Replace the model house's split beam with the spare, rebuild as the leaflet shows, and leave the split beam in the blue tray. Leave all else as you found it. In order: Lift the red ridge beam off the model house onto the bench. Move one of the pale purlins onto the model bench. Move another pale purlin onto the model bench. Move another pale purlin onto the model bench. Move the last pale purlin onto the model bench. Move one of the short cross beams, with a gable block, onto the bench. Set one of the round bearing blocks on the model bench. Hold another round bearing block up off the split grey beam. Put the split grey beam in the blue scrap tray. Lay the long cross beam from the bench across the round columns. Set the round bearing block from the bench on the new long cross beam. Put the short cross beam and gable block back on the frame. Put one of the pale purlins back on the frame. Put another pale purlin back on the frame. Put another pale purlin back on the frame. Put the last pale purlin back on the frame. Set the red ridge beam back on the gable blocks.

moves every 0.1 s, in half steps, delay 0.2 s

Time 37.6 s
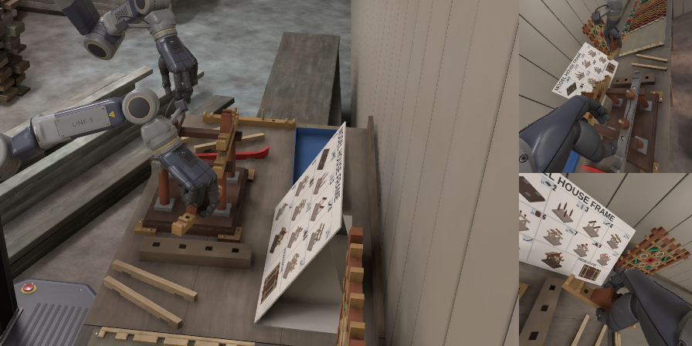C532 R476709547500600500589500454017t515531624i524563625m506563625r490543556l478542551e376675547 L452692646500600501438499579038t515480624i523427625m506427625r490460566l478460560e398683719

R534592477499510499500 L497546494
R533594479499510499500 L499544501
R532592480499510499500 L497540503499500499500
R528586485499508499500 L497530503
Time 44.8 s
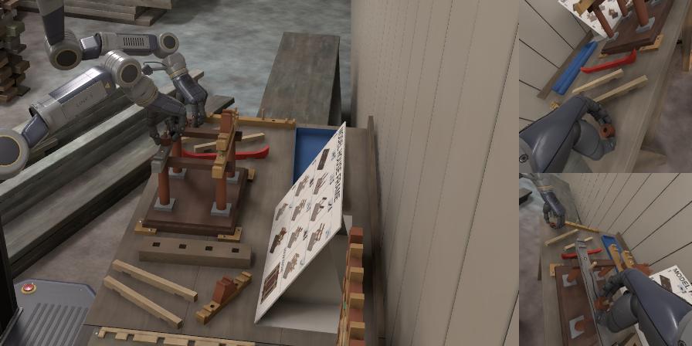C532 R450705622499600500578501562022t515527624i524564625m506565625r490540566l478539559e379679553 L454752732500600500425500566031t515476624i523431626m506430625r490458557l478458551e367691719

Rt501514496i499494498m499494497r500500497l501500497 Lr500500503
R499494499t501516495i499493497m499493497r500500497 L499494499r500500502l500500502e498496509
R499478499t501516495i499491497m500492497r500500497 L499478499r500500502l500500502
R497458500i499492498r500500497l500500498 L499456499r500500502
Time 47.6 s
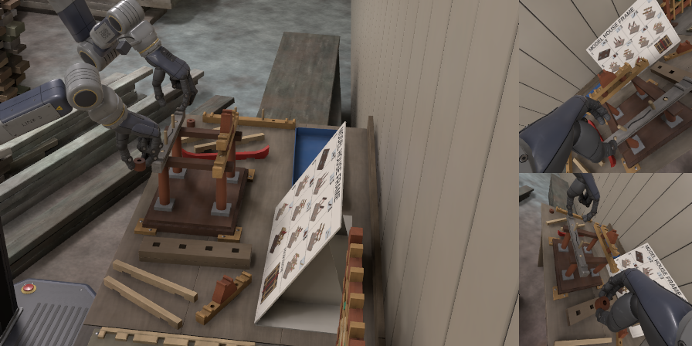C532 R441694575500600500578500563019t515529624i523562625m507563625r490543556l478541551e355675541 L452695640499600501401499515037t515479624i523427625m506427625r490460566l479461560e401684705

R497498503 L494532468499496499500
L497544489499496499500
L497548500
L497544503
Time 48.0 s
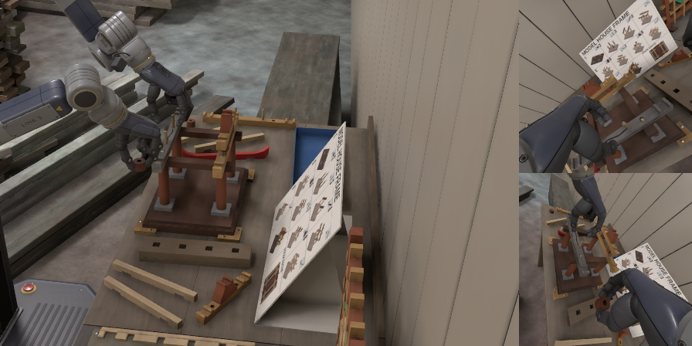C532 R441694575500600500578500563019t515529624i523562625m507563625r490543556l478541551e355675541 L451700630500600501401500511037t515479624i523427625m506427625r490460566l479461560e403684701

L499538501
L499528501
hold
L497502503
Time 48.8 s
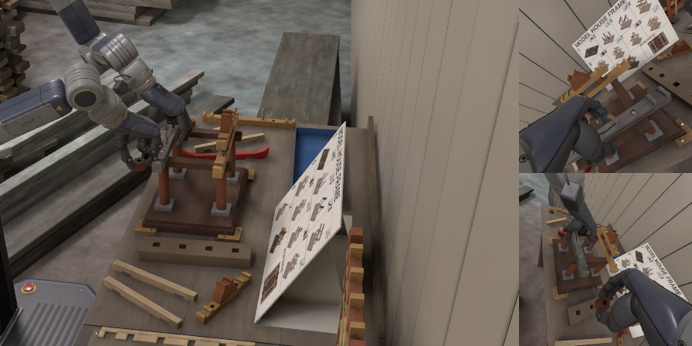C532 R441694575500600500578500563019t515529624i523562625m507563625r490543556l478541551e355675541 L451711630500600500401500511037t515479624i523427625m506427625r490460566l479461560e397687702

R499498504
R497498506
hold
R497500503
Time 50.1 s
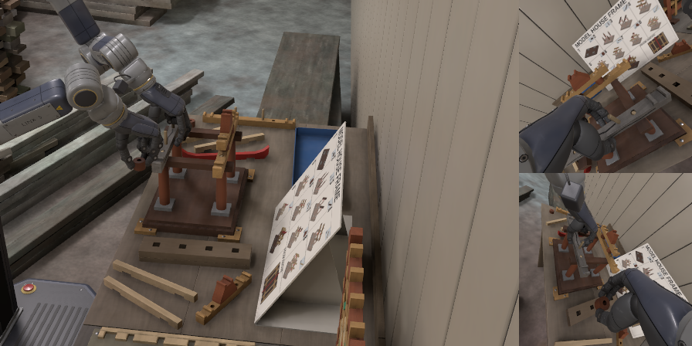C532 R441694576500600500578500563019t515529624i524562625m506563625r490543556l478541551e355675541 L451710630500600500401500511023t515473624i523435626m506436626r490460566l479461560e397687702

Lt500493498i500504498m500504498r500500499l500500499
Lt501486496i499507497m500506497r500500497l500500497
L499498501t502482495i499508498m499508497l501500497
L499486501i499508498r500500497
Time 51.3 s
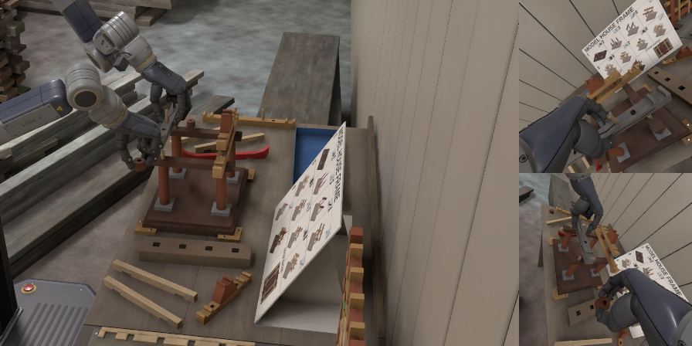C532 R441694576500600500578500563018t515529624i524562625m506563625r490543556l478541551e355676541 L452698640500600500401500511017t515471624i524438625m506438625r490459558l479460553e397686707

L509498606r500499499l500499499e433518526
L509498606r499499499e434514516
Rt500508498m501496498 L508498607503498500500e444512508
Rt500506498i499497499 L511498607e455508505
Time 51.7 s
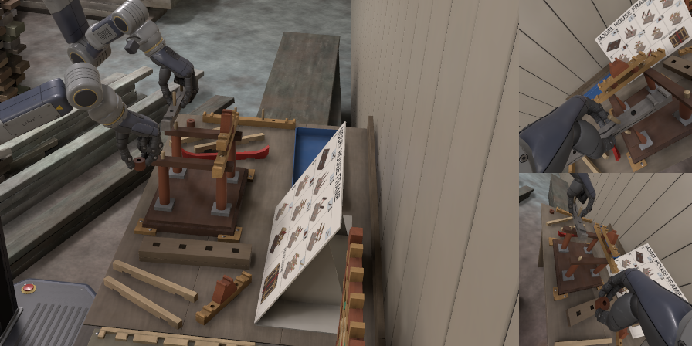C532 R441694576500600500578500563019t515529625i524562625m506563625r490543556l478541551e355675541 L455698665499600500401499511018t515471624i524439625m506438625r490458556l478459551e382690713

Rr500500501 L516498604e471504508
Rt500505498i500498499m500497499l500500501 L534498588e503492527
Rt500507498i500497499 L557498568e536480544
Rt501509498m499496499 L580498537e566470549
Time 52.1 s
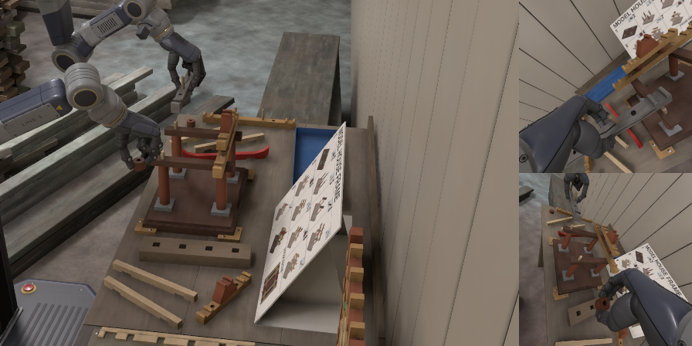C532 R441694576500600500578500563019t515528624i523562625m507563625r490543557l478541551e355675541 L460698687499600500401499510018t515471624i524439625m506438625r490458556l478458551e376691716

Rt501511498i499496499m499495498 L597498507e584462541
Rm500494498r500500499l500500499 L603498491e591456528
Ri499495499m500494498 L603498483500498497500e587452514
Rt501509498 L601498481
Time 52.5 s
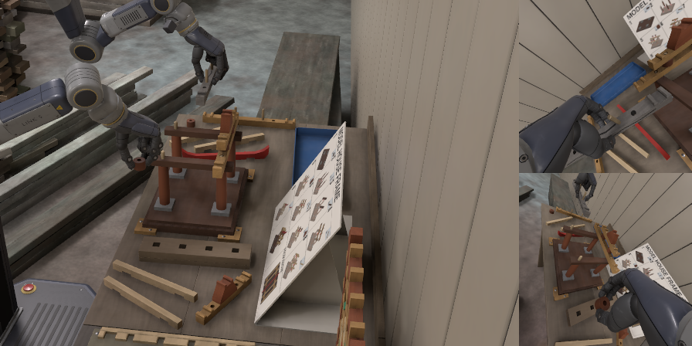C532 R441694576500600500578500563018t515529624i524562625m506563625r490543557l478541552e355676541 L480698691498600501401498510018t515471624i524439625m506438625r490458556l478458551e393683725

Rt501508498i499496499m500495498 L601502481
Rt501507498m500496498 L594520477
Rt501506498i500497499l501500500 L582542472499498499500
Ri500498499m500497499 L561568466
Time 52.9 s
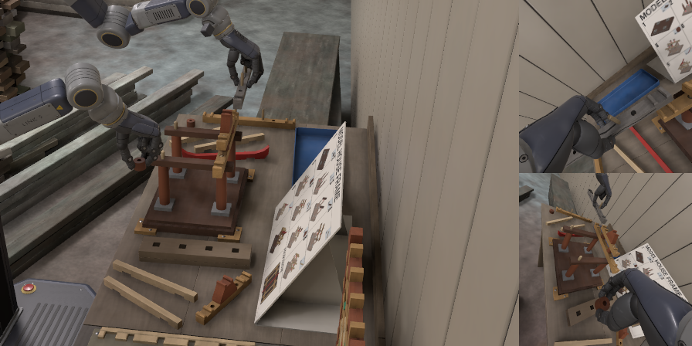C532 R441694576500600500578500563018t515529624i523562625m507563625r490543556l478541551e355676541 L500699688499600501400499509018t515471624i524439625m506438625r490458556l478458551e410673723

Rr500500501l501500501 L539586463
Rt501509498i499497499m500496499 L525592463
Rt501510498i499496499m499495498 L520590467501498499500
Ri499495499r500500499l500500499 L513572474e516494471
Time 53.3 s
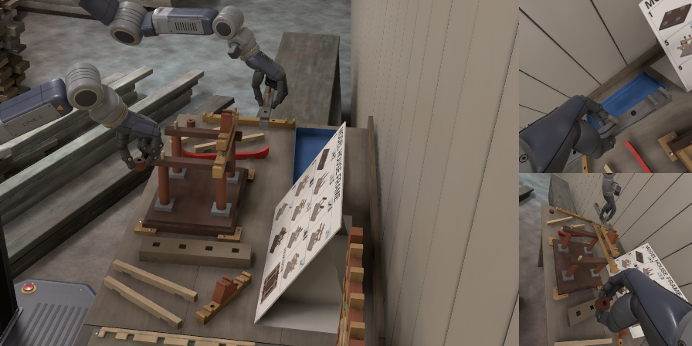C532 R441694576500600500578500563019t515529624i524562625m507563625r490543557l478541552e355676541 L513715681499600500400499508018t515471624i524439625m506438625r490458556l478458551e416671714

L506548481t502487496m500505498r500499500
Rr500501499 L501526490
Rt501508498i499496499
hold
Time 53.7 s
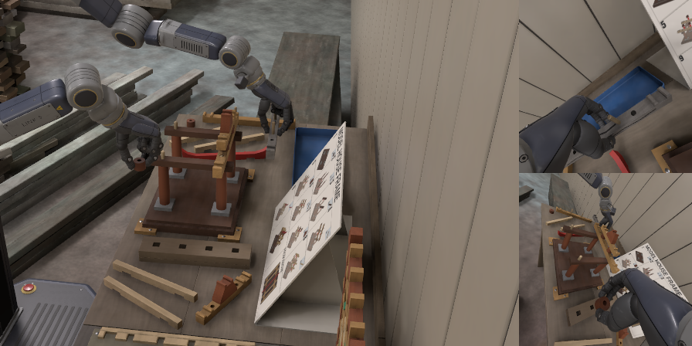C532 R441694576500600500578500563018t515529624i523562625m506563625r490542556l478541551e355676541 L516728676499600501400499508017t515471624i524439625m506438625r490457556l478458551e418670710

hold
Rt500507499m500496499
Ri500497499 B505500500
B516500500
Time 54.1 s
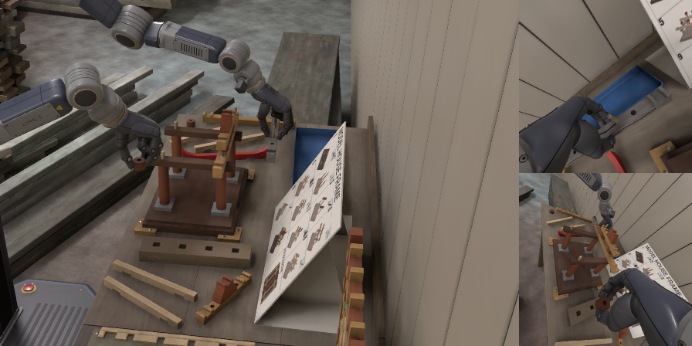C532 R441694576500600500578500563018t515529624i523562625m506563625r490543556l478541551e355676541 L516729676499600501400499508017t515471624i524438625m507438625r490457556l478458551e418670710

Rt500507498r500499501l501500501 B529500500
Rt500506498i500498499m500497498 B538500501
Rt500505499m500497499r500499502l501500502 L508506500 B542500501
Rl500499502 B541500501
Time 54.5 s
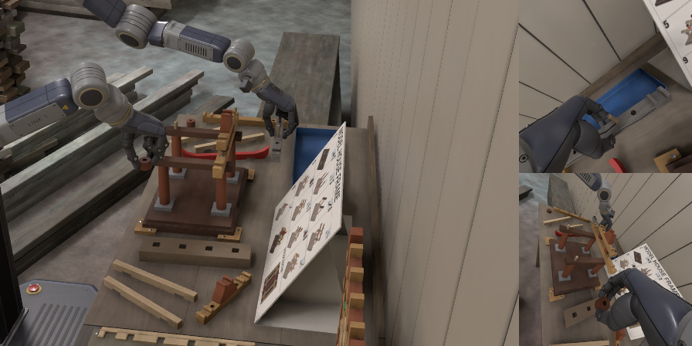C532 R449693575501600500578500563019t515529625i524562625m506563625r490543557l478541551e367676540 L523728675500600501400500508017t515471624i524438625m507438625r490457556l478458551e429670708

Rt501508498i499497499 B536500500
Rm500496498r500500499l500500499 B526500500
B513500500
hold
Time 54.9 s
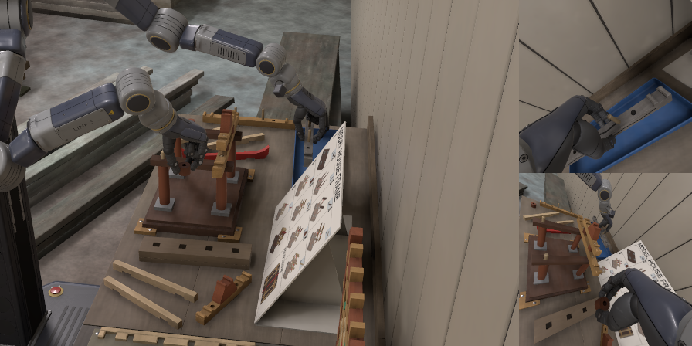C532 R468694573500600500577500563019t515529624i524562625m506563625r490542558l478541553e382676538 L543730673499600501400499507017t515471624i524438625m507438625r490457556l478458551e445670707

Ri500496499r500501499l500501499
Rt501509498m500495498
hold
Ri499496499r500500499
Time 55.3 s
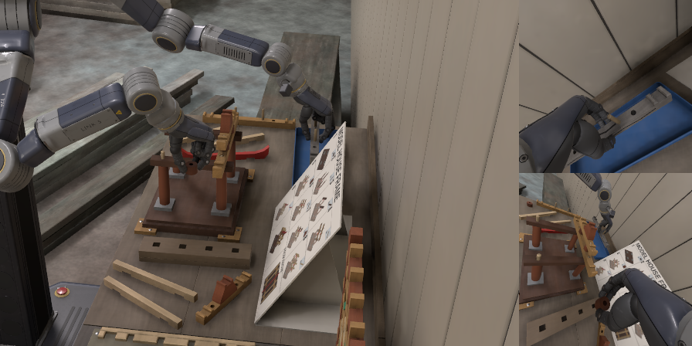C532 R468693573500600500577500563018t515529624i524562625m506563625r490543557l478542551e382676538 L542729673499600501400499507017t515471624i524438625m507438625r490457556l478458551e445670707

hold
hold
hold
hold
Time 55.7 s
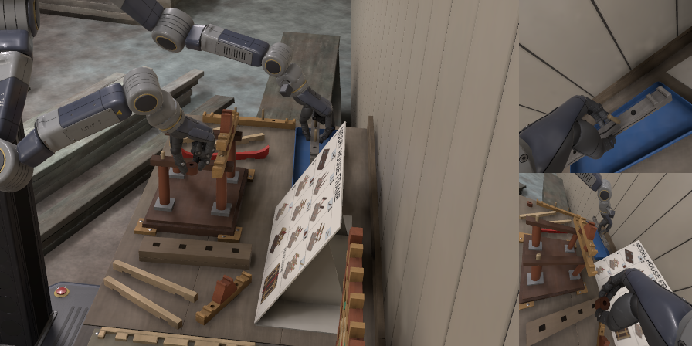C532 R469694573500600500577500563018t515529624i524562625m506563625r490543556l478542551e383676538 L544729673499600501400499507017t515471624i524438625m507438625r490457556l478458551e446670707

L496500502
L499510501
L497524503
L494538503
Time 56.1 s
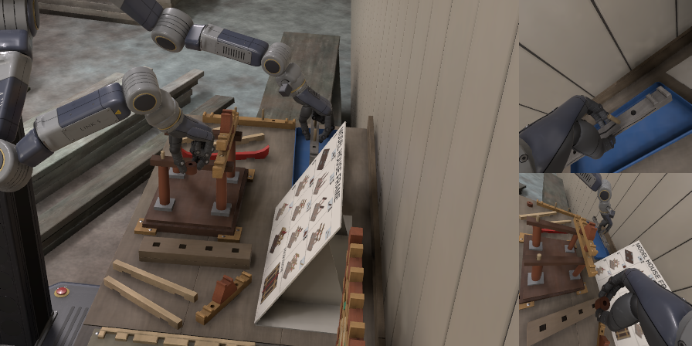C532 R469694573500600500577500563018t515529624i524562625m506563625r490543556l478542551e383676538 L543729673499600501400499507017t515471624i524438625m507438625r490457556l478458551e445670706

L493548505
L495548506
L497542503
L497538500
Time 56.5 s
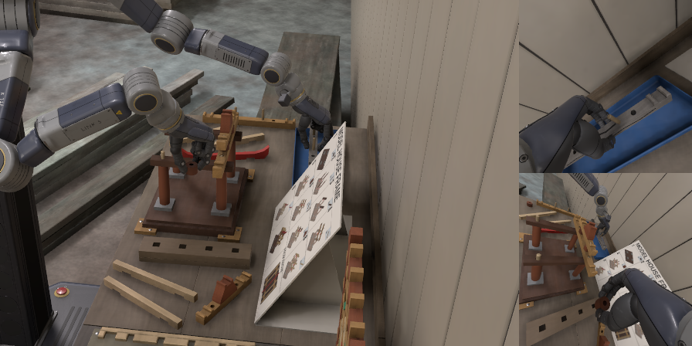C532 R469694573500600500577500563018t515529624i524562625m506563625r490543556l478542551e383676538 L543739674499600501400499507017t515471624i524438625m507438625r490457556l478458551e445671704

L497534500t502486496
L497528500
L497522500
L497512503
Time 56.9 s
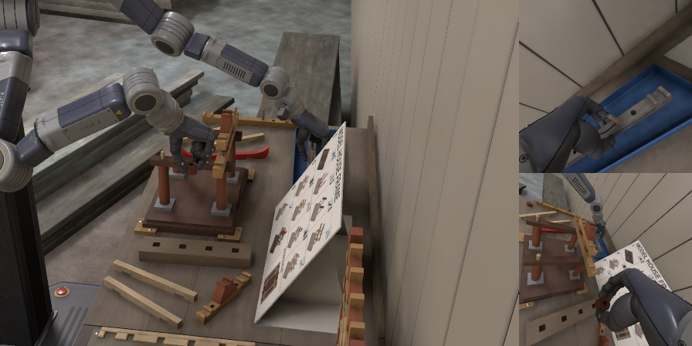C532 R469694573500600500577500563018t515529624i524562625m506563625r490543556l478542551e383676538 L543748674499600501400499508017t515471624i524438625m507438625r490457556l478458551e447670699

hold
hold
hold
hold
hold
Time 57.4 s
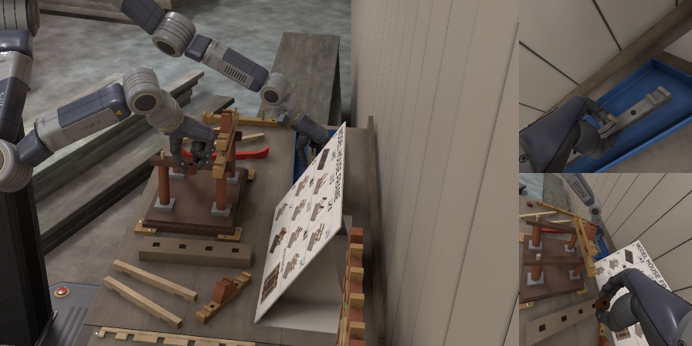C532 R469694573500600500577500563018t515529624i524562625m506563625r490543556l478542551e383676538 L543750674499600501400499507017t515471624i524438625m507438625r490457556l478458551e447670698

hold
L494496500
hold
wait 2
L497498500t501493498i499504499m500503499
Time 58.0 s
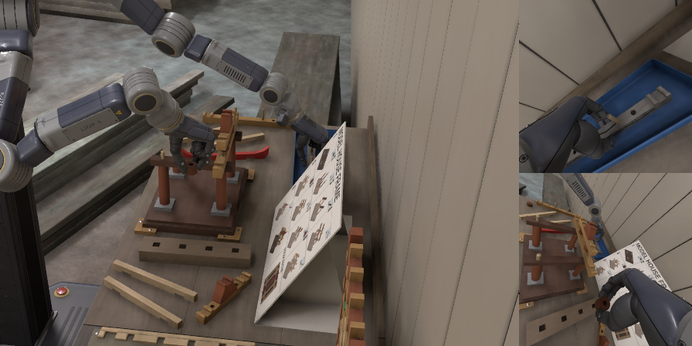C532 R469694573500600500577500563018t515529624i524562625m506563625r490543556l478542551e383676538 L542750674499600501400499507018t515471624i524438626m507438625r490457556l478458551e447670699

Lt501500500i500501500m500501500
Lt500502500i500498500m500499500
Lt500502500i500497500m500497500
Rt500509498m500496499 Lt500503500i500496500m500496500
Lt500507500i500491500m500491500r500501502l500501501
Li500491500m500492500r500502504l501503503
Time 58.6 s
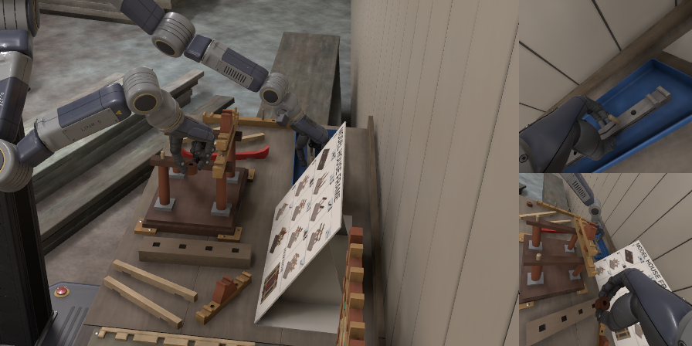C532 R469694573500600500577500563018t515529624i524562625m506563625r490543556l478542551e383676538 L542750674499600501400499507025t516474624i524434626m507434625r490457556l478458551e447670699

Li500494500r500501503l501502505
Rt501508498 Lr500501506l500501503
Rt501507498 Ll500500502
Ri499497499 L496488502r500501505l500499503
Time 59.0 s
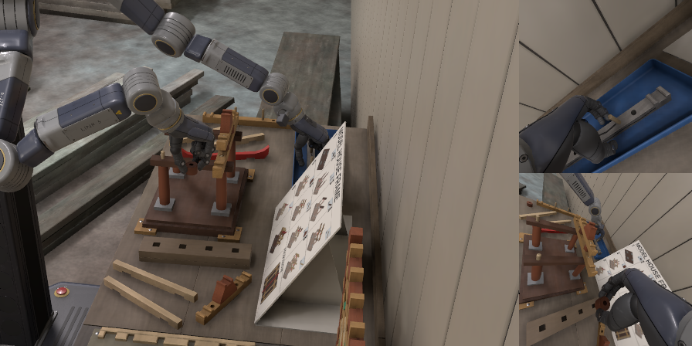C532 R469694573500600500577500563018t514529624i524562625m506563625r490543556l478542551e383676538 L542750674499600501400499507038t515480624i524427626m507427625r490459561l478461555e447670699

L497470503r500500502
L497454503500498500500r500500502l501500502
L497440500
Rt501509498i500496499 L493438505500494500500l500500501
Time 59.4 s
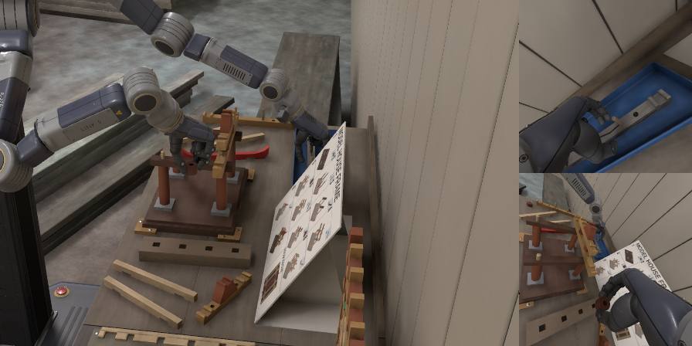C532 R469694573500600500577500563019t515529624i523562625m506563625r490543556l478542551e383676538 L542745674499600501400499507038t515480624i524427626m507427625r490460565l478460558e445671702

L487446518500482500500l500500501e490504526
L477462534500472500500
L465478550500466500500
L459492557500464500500
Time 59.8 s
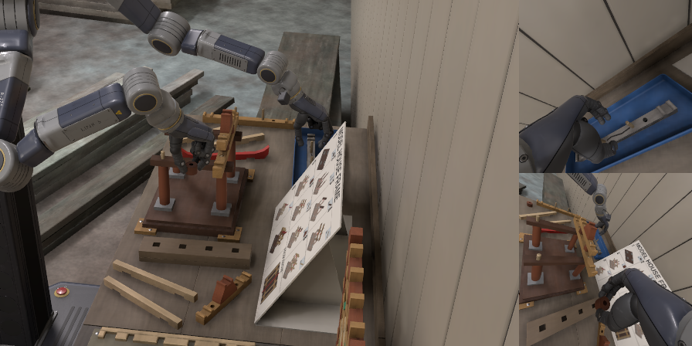C532 R469694573500600500577500563018t515529624i524562625m506563625r490543556l478542551e383676538 L540733678500600501400500494038t515480624i524427626m507427625r490460566l478461559e442673708

L460498558500464500500
L462500557500462500500
L461500554500462500500
L464500551501464501500
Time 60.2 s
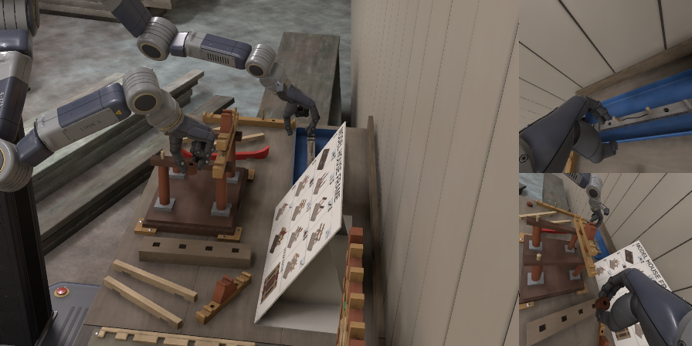C532 R469694573500600500577500563018t515529624i524562625m506563625r490543556l478542551e383676538 L531732690500600500406500466038t516480624i524427626m507427625r490460566l478461559e433679711

L464500551501462501500
L464500551500462500500
L464500551500464500500e485508508
L464498551500464500500
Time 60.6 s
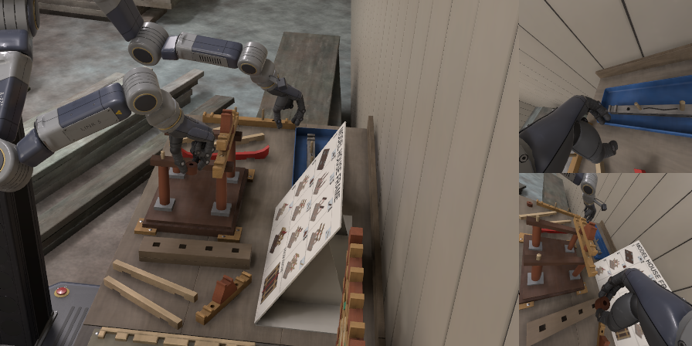C532 R469694573500600500577500563018t515529624i524562625m506563625r490543556l478542551e383676538 L524732702500600500420500441038t516480624i524427626m507427625r490460566l478461559e427683712

L464498551500462500500
Rt501507498 L464500551499462501500
L464500551501462501500
L463500553501462501500
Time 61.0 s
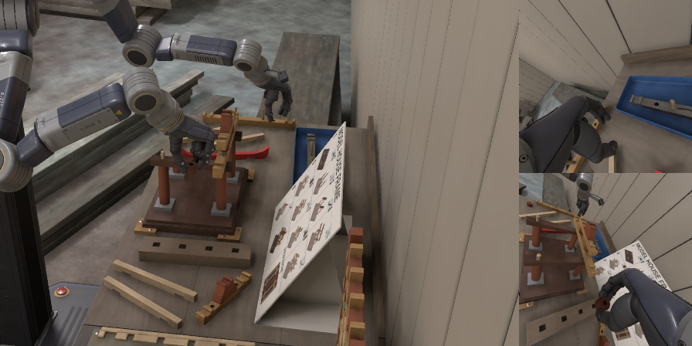C532 R469694573500600500577500563018t515529624i524562625m506563625r490543556l478542551e383676538 L515732714500600500443500418038t516480624i524427626m507427625r490460566l478461559e423685713

L461500554500464500500
Rt501509498i499496499m500495498 L462498557500464500500
L460498558500462500500
L460500558500464500500
